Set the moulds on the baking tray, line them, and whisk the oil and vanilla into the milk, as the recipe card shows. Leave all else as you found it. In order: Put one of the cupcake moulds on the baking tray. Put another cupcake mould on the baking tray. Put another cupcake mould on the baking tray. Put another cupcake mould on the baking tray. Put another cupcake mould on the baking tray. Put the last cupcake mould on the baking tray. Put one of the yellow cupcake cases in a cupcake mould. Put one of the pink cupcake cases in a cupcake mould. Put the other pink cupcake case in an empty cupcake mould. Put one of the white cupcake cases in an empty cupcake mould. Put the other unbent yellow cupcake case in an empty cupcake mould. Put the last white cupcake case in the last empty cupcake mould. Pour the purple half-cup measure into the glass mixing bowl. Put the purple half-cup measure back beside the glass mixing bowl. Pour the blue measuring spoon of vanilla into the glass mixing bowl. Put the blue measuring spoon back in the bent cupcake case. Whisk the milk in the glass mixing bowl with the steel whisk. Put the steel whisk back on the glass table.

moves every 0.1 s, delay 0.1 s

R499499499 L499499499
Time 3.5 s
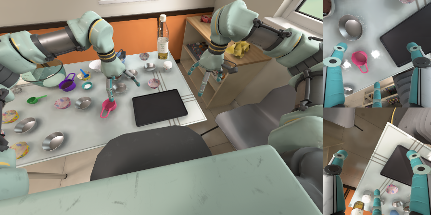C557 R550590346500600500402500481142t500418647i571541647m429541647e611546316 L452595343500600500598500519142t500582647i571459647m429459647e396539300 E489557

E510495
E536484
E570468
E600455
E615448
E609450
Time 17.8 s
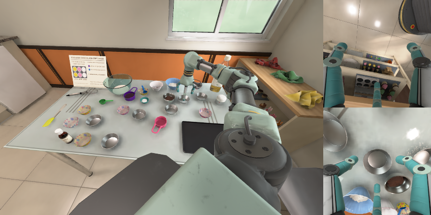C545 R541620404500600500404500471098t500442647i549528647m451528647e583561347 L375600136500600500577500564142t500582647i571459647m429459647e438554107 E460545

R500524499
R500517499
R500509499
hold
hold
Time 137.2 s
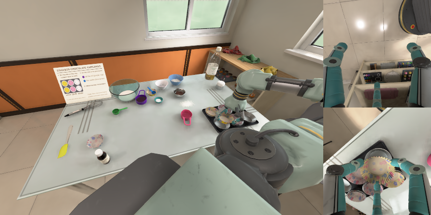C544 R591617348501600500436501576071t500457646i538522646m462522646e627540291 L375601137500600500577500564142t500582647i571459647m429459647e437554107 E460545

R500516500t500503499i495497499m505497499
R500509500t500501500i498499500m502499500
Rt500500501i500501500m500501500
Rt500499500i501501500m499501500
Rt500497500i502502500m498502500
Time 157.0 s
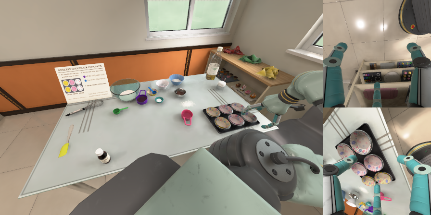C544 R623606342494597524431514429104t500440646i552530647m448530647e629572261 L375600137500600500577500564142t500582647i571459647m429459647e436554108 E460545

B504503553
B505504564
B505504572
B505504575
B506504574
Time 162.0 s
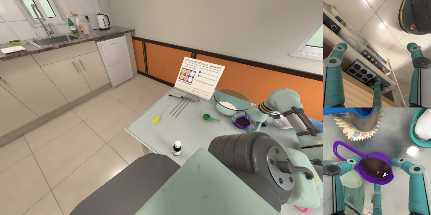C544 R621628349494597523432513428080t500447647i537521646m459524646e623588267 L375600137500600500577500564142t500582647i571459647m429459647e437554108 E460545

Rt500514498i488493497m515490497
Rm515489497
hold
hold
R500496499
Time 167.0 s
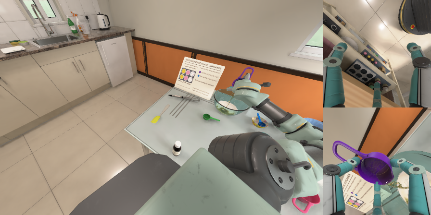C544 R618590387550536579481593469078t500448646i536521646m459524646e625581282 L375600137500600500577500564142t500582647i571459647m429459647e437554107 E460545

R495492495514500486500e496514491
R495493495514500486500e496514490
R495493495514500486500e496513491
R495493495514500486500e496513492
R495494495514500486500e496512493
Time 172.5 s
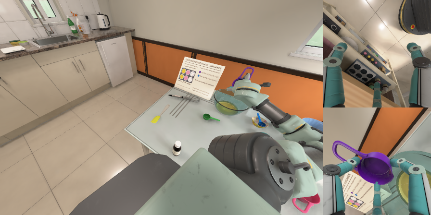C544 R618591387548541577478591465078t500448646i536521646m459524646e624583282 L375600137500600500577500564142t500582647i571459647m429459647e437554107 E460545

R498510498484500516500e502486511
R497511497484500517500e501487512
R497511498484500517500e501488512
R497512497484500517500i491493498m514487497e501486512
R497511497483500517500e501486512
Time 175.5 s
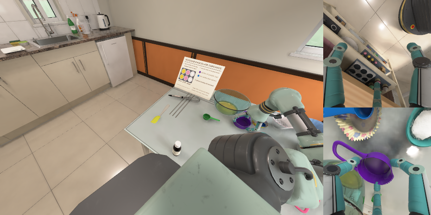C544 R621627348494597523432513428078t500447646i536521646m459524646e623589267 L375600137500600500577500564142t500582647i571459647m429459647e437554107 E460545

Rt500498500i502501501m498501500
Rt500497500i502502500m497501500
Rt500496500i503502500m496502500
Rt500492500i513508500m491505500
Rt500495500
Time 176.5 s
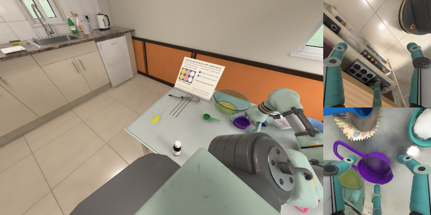C544 R621628349494597523432513428103t500440646i551529647m448530647e623589268 L375601137500600500577500564142t500582647i571459647m429459647e437554108 E460545

hold
hold
R500490500
R500479498
R501466496e510476497
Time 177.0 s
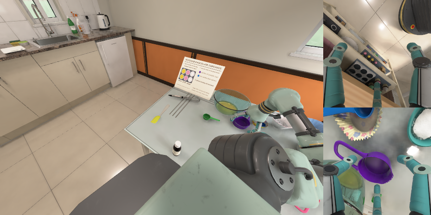C544 R621626349494597523432513428103t500440646i552530647m448530647e623589268 L375600137500600500577500564142t500582647i571459647m429459647e437554107 E460545

R501459492e510473497
R504455490500502500500
R506457489500505501500t500505500i497499500m504498500
R510468495499511502500t500513500i490495500m511494500
R513481503498516503500
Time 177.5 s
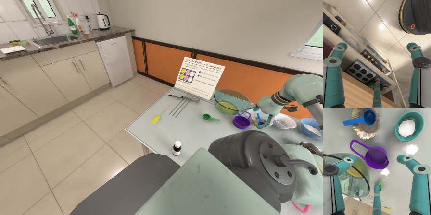C544 R622609345495597524429513431099t500443646i550529647m450529646e628576265 L375600137500600500577500564142t500582647i571459647m429459647e437554108 E460545

R516492510498520503500i490494500m510494499
R517497512498522504500t500503500i490494495m510494493e502490511
R517499512498523504500t500506497i490494491m510494490e501494511
R517499511498523504500t500511492i489494487m511493488
R517499511499522503500t500512489i490494490m510494492
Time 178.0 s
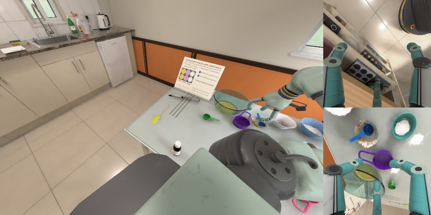C544 R629606348496597522410507456063t500457645i533519640m468518638e629568268 L375600137500600500577500564142t500582647i571459647m429459647e437554107 E460545

R517500511499522503500t500512490i491494495m510494496
R516501511500522504500t500509494i491495498m509495499
R516503511500523504500t500506497i495497499m505497499
R517505511500523504500t500504499i496498500m503498500e499501509
R517508511500523504500t500505499
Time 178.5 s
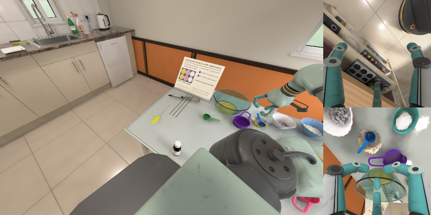C544 R637606353498598522401500490033t500473633i520512633m481511632e630565273 L375601137500600500577500564142t500582647i571459647m429459647e437554107 E460545

R516510511501522504500t500503500i500499500m501500500
R516511511501522503500t500504499i497498498m503499498
R517511511501522503500t500503500i499499500m501500500
R517511511501522503500t500501499i497499499m502499499
R516511511502522504500t500503498i494497497m505497497e498505510
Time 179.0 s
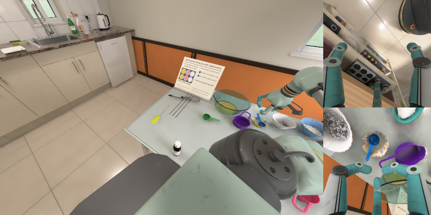C544 R645611358500597523403494524025t500478632i518510632m483510632e629565277 L375601137500600500577500564142t500582647i571459647m429459647e437554107 E460545

R516511511502523503500t500501501i501501501m499500501e498505510
R516511511503523503500t500500501e498506510
R516510510502521503500i503502502e498503510
R511507506502514502500e499502506
R505503503501507501500m499501500e499502503
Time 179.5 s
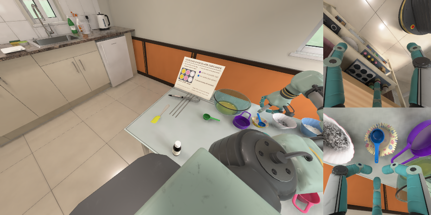C544 R652617363503597525417488554025t500479632i518510633m482510633e628567282 L375600137500600500577500564142t500582647i571459647m429459647e437554107 E460545

hold
hold
hold
R498509501500499500500
R497519503500498500500
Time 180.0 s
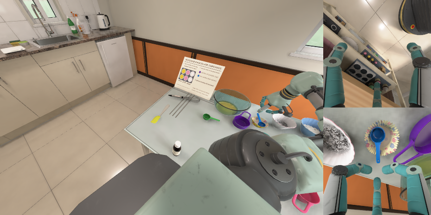C544 R653617364503597526419487557026t500479632i518510633m482511633e628568283 L375601137500600500577500564142t500582647i571459647m429459647e437554107 E460545

R498524504500497500500
R499521504
R500516504
R499512503
hold
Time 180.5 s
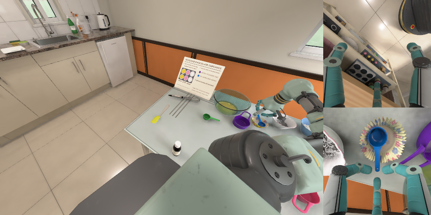C545 R652627365502597526417487555026t500479632i518510633m482511633e627572284 L375600137500600500577500564142t500582647i571459647m429459647e437554107 E460545

R499502501
hold
hold
hold
R500499500t500505500i496497500m504497500
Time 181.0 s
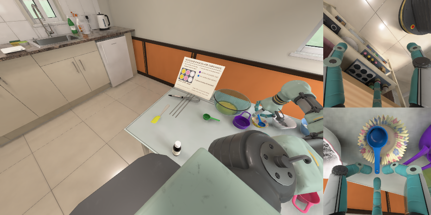C544 R652628365502597526417487555026t500479632i518510633m482511633e627572285 L375600137500600500577500564142t500582647i571459647m429459647e437554107 E460545

hold
Rt500505500i496497500m504497500
Rt500504500i495498500m505498500
Rt500504500i495498500m505498500
Rt500504500i495498500m505498500
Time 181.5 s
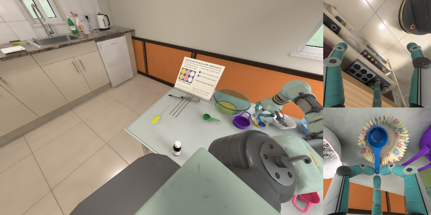C544 R652628365502597526417487555013t500486632i512507633m487507633e627572285 L375600137500600500577500564142t500582647i571459647m429459647e437554107 E460545

Rt500499500i500499500m505497500
Rm505497500
Rm505497500
Rt500501500i499499499m502498499
Rt500499500i500500499m499500499
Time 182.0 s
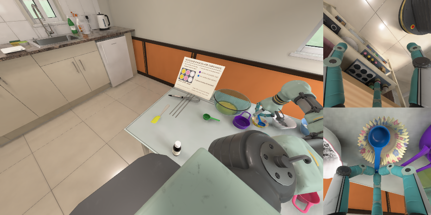C544 R652628365502597526417487555007t500485633i511506633m494503633e627572285 L375600137500600500577500564142t500582647i571459647m429459647e437554107 E460545

R500499500t500497500i503502500m493504500
Rt500494500i507504500m489507500
Rt500495500i507504500m489506500
Rm493504500
hold
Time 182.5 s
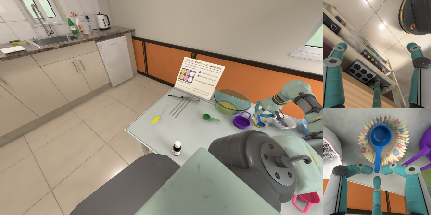C544 R653628365502597526417487555023t500480633i517509632m484509632e627572285 L375600137500600500577500564142t500582647i571459647m429459647e437554107 E460545

hold
hold
hold
R500498498499505501500
R500497497499510501500t500505500i496498500m504498500e501499499
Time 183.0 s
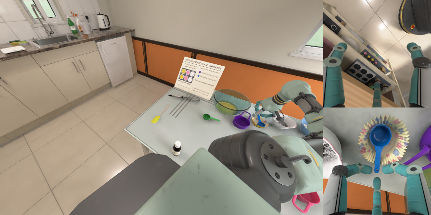C544 R653628365502597526418487555026t500479633i518510633m482510632e627572285 L375600137500600500577500564142t500582647i571459647m429459647e437554107 E460545

R500497497t500506500
R500498498500505500500t500505500i496498500m504498500
Rt500504500i496498500m504498500
Rt500504500i496498500m504498500
Rt500504500i496498500m504497500
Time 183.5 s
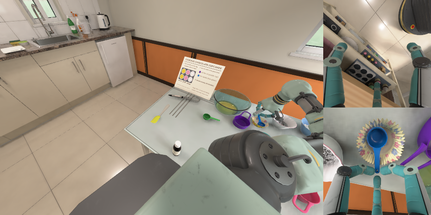C544 R653627365504597525423487563013t500486633i513508633m487508633e627572284 L375600137500600500577500564142t500582647i571459647m429459647e437554107 E460545

Rt500499500i500500499m504497500
Ri500499499m504497500
Rm505498500
Rm505498500
Rt500502499i499499499m501500499
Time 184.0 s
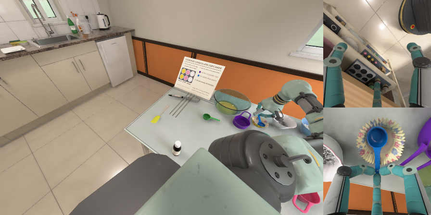C544 R653627364504597525423487563008t500486633i512507632m493504633e627572284 L375600137500600500577500564142t500582647i571459647m429459647e437554107 E460545

Rt500504498i496498498m503498497
Rt500505500i496498500m502499500
Rt500500501i500500501m500500501
Rt500501499i498498498m502499499
Rt500502497i496497496m503498497
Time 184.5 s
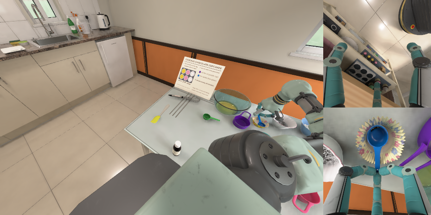C544 R653627364504597525423487563004t500488633i511507633m495503632e627572284 L375600137500600500577500564142t500582647i571459647m429459647e437554107 E460545

hold
Rt500504498i495497497m504498498
hold
hold
R499498501
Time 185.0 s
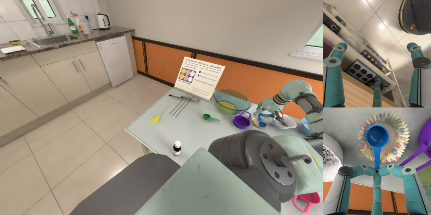C544 R653627364504597525423487563003t500488633i511507633m496503632e627572284 L375600137500600500577500564142t500582647i571459647m429459647e437554107 E460545

R499497501
R499496502
R499496503
R498496504
R498496504
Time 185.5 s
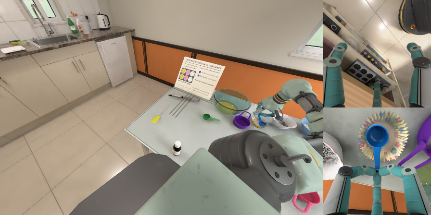C544 R653627365504597525423487563003t500488633i511507633m496503632e627571285 L375600137500600500577500564142t500582647i571459647m429459647e437554107 E460545

R498495503
R498495503
R499494503
R499492503
R499488502i496496497m503498498
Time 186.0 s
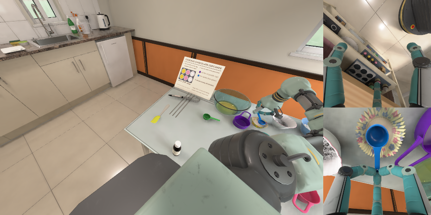C544 R652625367504597525423487563003t500488633i511507633m496503632e627570286 L375600137500600500577500564142t500582647i571459647m429459647e437554107 E460545

R499484501
R499479501
R499476500
R499481500
hold
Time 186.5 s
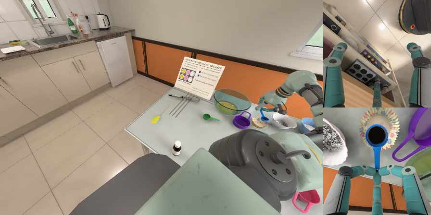C545 R652617367504597525423487563003t500488633i511506633m496502632e627566287 L375600137500600500577500564142t500582647i571459647m429459647e437554107 E460545

hold
hold
hold
hold
hold
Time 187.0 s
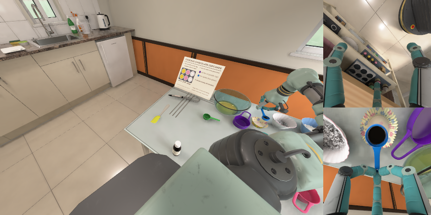C545 R652616367504597525423487563003t500488633i511506633m496502632e628565287 L375600137500600500577500564142t500582647i571459647m429459647e437554107 E460545

hold
hold
hold
hold
hold
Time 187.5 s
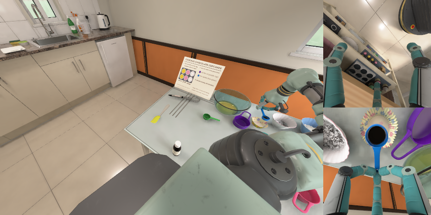C545 R652616367504597525423487563003t500488633i511506633m496502632e628565287 L375600137500600500577500564142t500582647i571459647m429459647e437554107 E460545

R494487503500496500500e499499501
R486475507501491499500
R476466513501485499500i496495496m502498499
R469465516500481499500
R464467519500479500500
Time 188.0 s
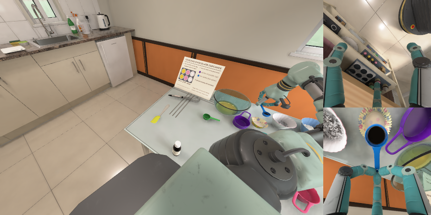C544 R646608370502597526416487553003t500488633i511506633m497502632e627563288 L375600137500600500577500564142t500582647i571459647m429459647e437554107 E460545

R462471521500479500500
R460478522500480501500e494492523
R459484523500480500500e492497526
R458490525500481500500
R458495526500482500500
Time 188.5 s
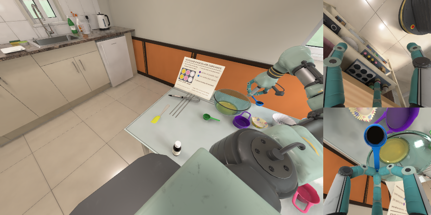C545 R629598380494597525404487524003t500488633i511506633m497502632e626559296 L375601137500600500577500564142t500582647i571459647m429459647e437554107 E460545

R459499526500482500500
R459501524500482501500
R461503523500483500500
R465504520500485499500e488500524
R476500514503490493500
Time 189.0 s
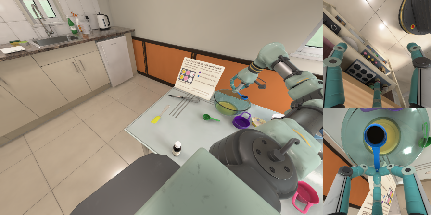C545 R611599391487597522401487497003t500488633i511506633m497502632e621557308 L375601137500600500577500564142t500582647i571459647m429459647e437554107 E460545

R488496506506495487500
R496492500509499482500
R499491498509500481500
R499491498509500480500
R499492499509500480500
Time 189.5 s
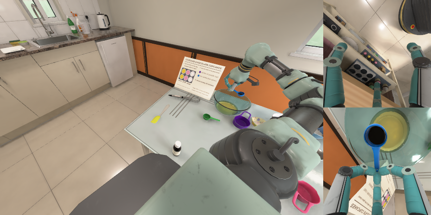C545 R607597393507595531401510490003t500488633i511506633m497502632e620557310 L375600137500600500577500564142t500582647i571459647m429459647e437554107 E460545

R499493499509500480500t500504497m501499499
R499494500509500481500
R500494499509500481500e501500498
R500494499509500480500e500500500
R500494499509500480500e498500503
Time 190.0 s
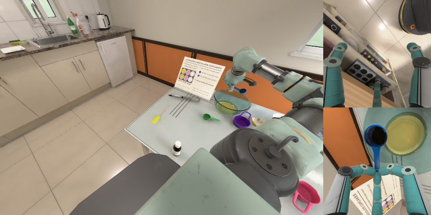C545 R607593393534583544409540494003t500488633i511506633m497502632e621555308 L375600137500600500577500564142t500582647i571459647m429459647e437554107 E460545

R499494500509500480500
R499495500509500481500
R500496499509500480500
R499496499509500480500
R499496499509500480500
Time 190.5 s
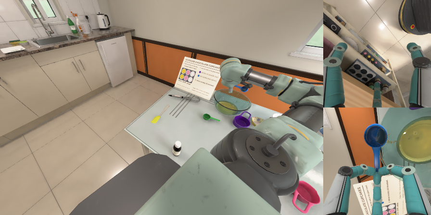C545 R608591394557562554425567501003t500488633i511506633m497502632e621555309 L375600137500600500577500564142t500582647i571459647m429459647e437554107 E460545

R498496499509500480500
R498496499509500480500
R497496498509500480500
R498497498509500481500
R498497498509500481500
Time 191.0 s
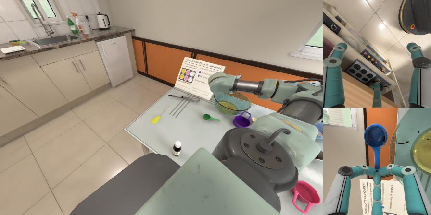C545 R607589393571534561449585512003t500488633i511506633m497502632e618553314 L375600137500600500577500564142t500582647i571459647m429459647e437554107 E460545

R499497499509500481500
R499497499509501480500
R499497499509501480500
R499497499509500480500
R499497500508500481500
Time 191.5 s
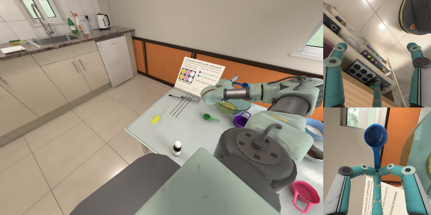C545 R607587393577503563476594525003t500488633i511506633m497502632e614553320 L375600137500600500577500564142t500582647i571459647m429459647e437554107 E460545

R500498500506500487500
hold
hold
hold
hold
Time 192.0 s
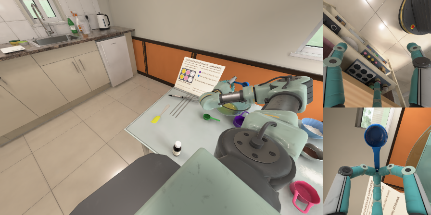C545 R607586393577487563490594531003t500488633i511506633m497502632e610555325 L375600137500600500577500564142t500582647i571459647m429459647e437554107 E460545

hold
hold
hold
hold
hold
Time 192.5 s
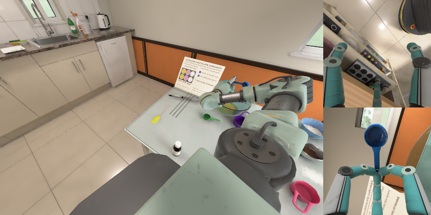C545 R607586393577488563490594531003t500488633i511506633m497502632e610555325 L375600137500600500577500564142t500582647i571459647m429459647e437554107 E460545

Rm500499500
hold
hold
hold
hold
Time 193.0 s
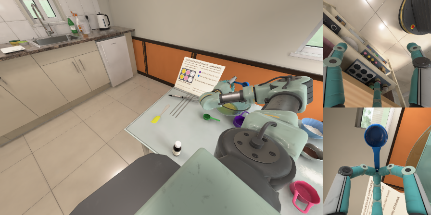C545 R607586393577488563490594531003t500488633i511506633m496502632e610555325 L375600137500600500577500564142t500582647i571459647m429459647e437554107 E460545

hold
hold
R501499499497500507500
R501499499493500514500e510499485
R501499499491500520500
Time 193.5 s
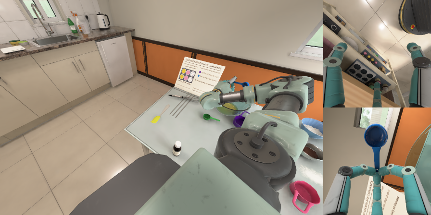C545 R607587393577492563486595529003t500488633i511506633m496502632e611555324 L375600137500600500577500564142t500582647i571459647m429459647e437554107 E460545

R501500499490500521500
R501501500491499522500
R502502500491499521500
R502501500491500521500
R503501500490500521500
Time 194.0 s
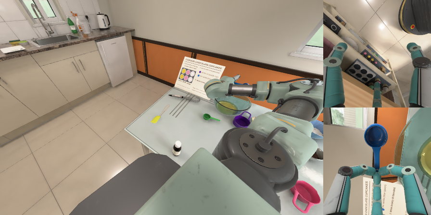C545 R607588393574526562456588516003t500488633i511506633m496502632e616553316 L375600137500600500577500564142t500582647i571459647m429459647e437554107 E460545

R503501501490500521500
R503502501490500521500
R502502501491500521500
R502502500491500521500e505505490
R501502500491500522500
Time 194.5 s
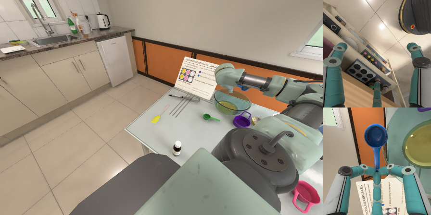C545 R608590394561557556430571504003t500488633i511506633m496502632e620553311 L375600137500600500577500564142t500582647i571459647m429459647e437554107 E460545

R500503500490500522500
R500503500490500521500
R500504500491499521500
R501504500491499521500
R501504499491500521500e500506499
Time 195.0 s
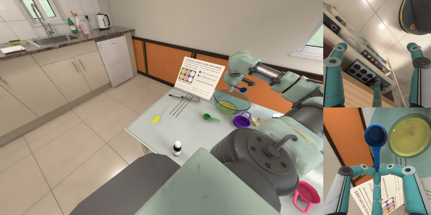C545 R607593394537581545411544495003t500488633i511506633m496502632e621555308 L375600137500600500577500564142t500582647i571459647m429459647e437554107 E460545

R501504500490500521500
R501505500490500521500
R501505500490500521500
R501505500491500521500
R501505500491500521500
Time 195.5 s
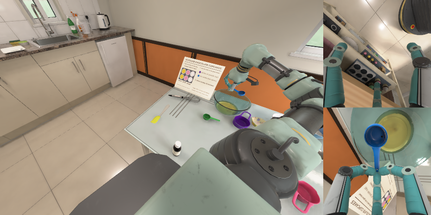C545 R607596393508594532401512490003t500488633i511506633m496502632e621556309 L375601137500600500577500564142t500582647i571459647m429459647e437554107 E460545

R503506499492501520500
R511503494494504514500
R520499488497509508500
R526496483498512503500e507505485
R529495481499513502500
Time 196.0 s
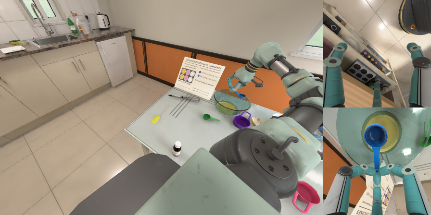C545 R611598391488597523401488497003t500488633i511506633m496502632e620556309 L375600136500600500577500564142t500582647i571459647m429459647e437554107 E460545

R534496478500515501500
R541498474500517500500
R546501471500520500500
R548506469500521500500e511505470
R547513470500523500500e509510471
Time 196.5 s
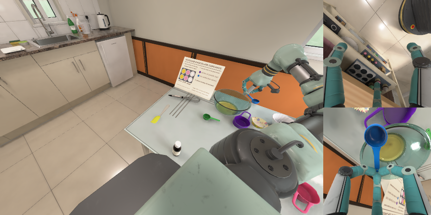C545 R628598380493597525403487522003t500488633i511506633m496502632e625557299 L375600137500600500577500564142t500582647i571459647m429459647e437554107 E460545

R543520472500521500500
R529516482500515500500
R514508491
hold
R499499500499500499500
